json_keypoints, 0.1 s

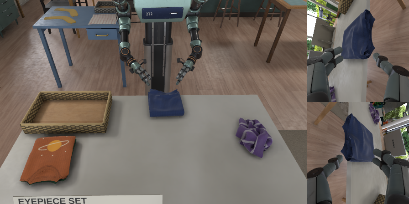R 243 -95 67, 68 58 -44, 55 -1 84, 69, tips 0 -44 146, 12 42 147, -12 43 146. L 249 99 68, 67 -59 -45, -55 1 -84, 70, tips 0 44 146, 12 -43 147, -12 -43 147. Base. Camera 1358 -145 872, -75 6 -66, 8 100 0
{"right": {"points": [161.1, -164.8, 120.2, 218.9, -94.6, 30.1, 267.7, -95.7, 104.6], "thumb": [0.0, -43.6, 145.5], "index": [11.5, 42.4, 146.7], "middle": [-11.5, 42.5, 146.4]}, "left": {"points": [168.0, 169.7, 121.6, 224.5, 99.4, 30.5, 273.5, 98.9, 105.6], "thumb": [0.0, 44.1, 145.6], "index": [11.5, -42.8, 146.8], "middle": [-11.5, -42.5, 146.6]}, "base": [0.0, 0.0, 0.000]}

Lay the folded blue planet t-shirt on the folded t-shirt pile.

{"right": {"points": [152.5, -160.3, 105.1, 217.1, -91.1, 18.7, 260.7, -92.2, 97.2], "thumb": [0.0, -44.2, 145.5], "index": [11.5, 43.1, 146.6], "middle": [-11.5, 42.9, 146.4]}, "left": {"points": [159.6, 166.1, 106.5, 222.6, 96.8, 18.9, 266.5, 95.8, 97.9], "thumb": [0.0, 44.4, 145.6], "index": [11.5, -43.3, 146.6], "middle": [-11.5, -42.7, 146.5]}}
